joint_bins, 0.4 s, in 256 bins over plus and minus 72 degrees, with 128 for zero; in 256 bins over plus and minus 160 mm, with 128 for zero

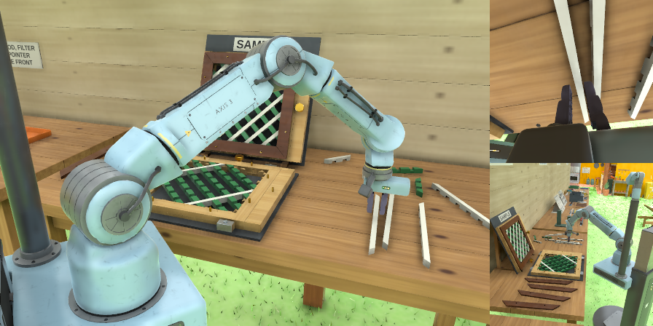R joints -12 58 -21 74 7 60 -71, 691 8 47, 0 0 -100, 65 -76 0, 18. Torso joints 517. Base. Camera -24 -606 524, 45 81 -37, 87 -49 0

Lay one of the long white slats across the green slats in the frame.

129 132 130 127 130 123 129 64 128 128 128 128
